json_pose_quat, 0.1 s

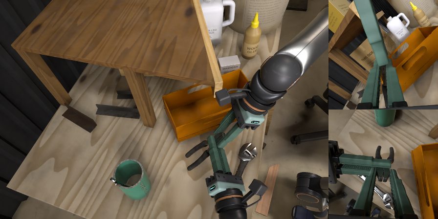R 548 59 221, 37 23 -90, 44 -90 -5, 24. L 562 65 201, 43 -90 -6, -73 -31 -61, 9. Camera 519 357 797, 28 -49 -83, -94 -33 -12
{"right": {"position": [0.548, 0.059, 0.221], "rotation": [0.074, -0.951, -0.215, -0.212], "gripper": 0.024}, "left": {"position": [0.562, 0.065, 0.201], "rotation": [0.161, 0.458, -0.564, 0.668], "gripper": 0.009}}

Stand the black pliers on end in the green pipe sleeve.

{"right": {"gripper": 0.042}, "left": {"rotation": [0.160, 0.459, -0.564, 0.668], "gripper": 0.000}}
